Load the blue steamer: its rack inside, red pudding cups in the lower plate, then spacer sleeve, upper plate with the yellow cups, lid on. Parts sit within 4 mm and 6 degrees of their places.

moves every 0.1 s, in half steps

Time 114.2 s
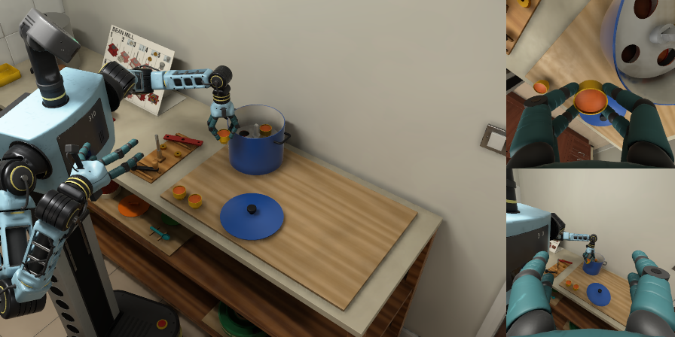C542 R413694481528510595593473476112t519434631i519566631m481566631r481434631e360754422 L472785619502599488598501522031t519523630i519477631m481477630r481523631e395745641

L590438540501454498500
L592460542501454498500
L590478540500454497500
L590490540500452497500
L590496540500452497500
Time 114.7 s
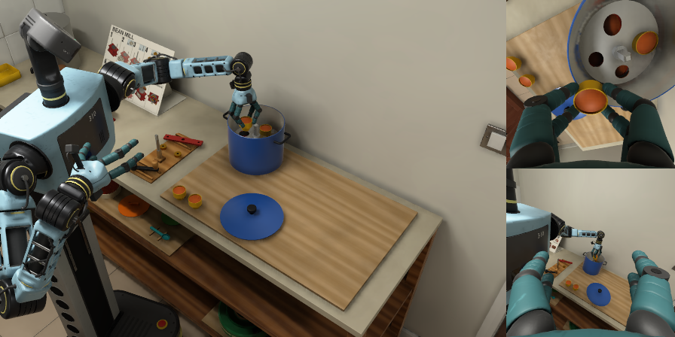C542 R413694481528510595593473476112t519434631i519566631m481566631r481434631e360754422 L492778628506599489584501554031t519523630i519477631m481477630r481523631e412736643

L589500542500452497500
L589500542500454497500
L579500539500458497500
L564498532501468496500
L541500519501478496500
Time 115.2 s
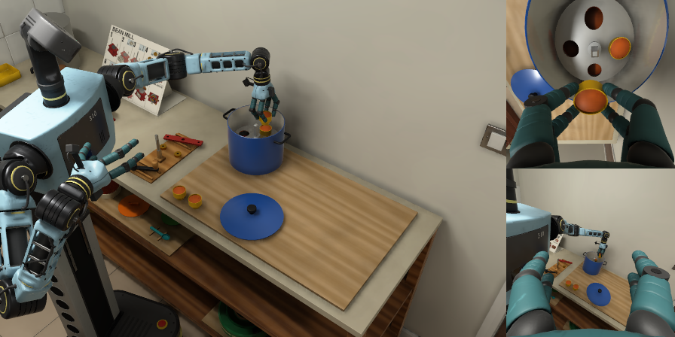C542 R414694481528510595593473476112t519434631i519566631m481566631r481434631e360754422 L509778636509599491565501576031t519523630i519477631m481477630r481523631e426729639

hold
L506500499
hold
hold
hold
hold
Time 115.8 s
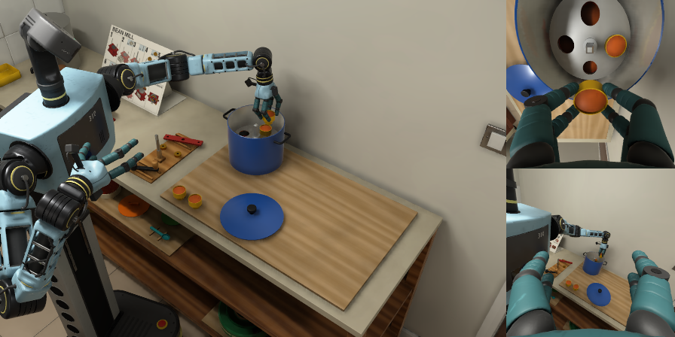C542 R413694481528510595593473476112t519434631i519566631m481566631r481434631e360754422 L511778637511599491562500578031t519523630i519477631m481477630r481523631e428729638

hold
L494498498
L494498495
hold
hold
hold
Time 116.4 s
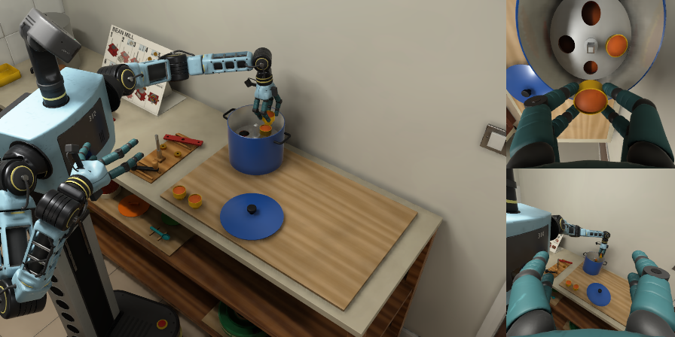C542 R413694481528510595593473476112t519434631i519566631m481566631r481434631e360754422 L510778636511599491562500578031t519523630i519477631m481477630r481523631e428729638

L496514499
L496534499
L496562499
L498580499
L500594497
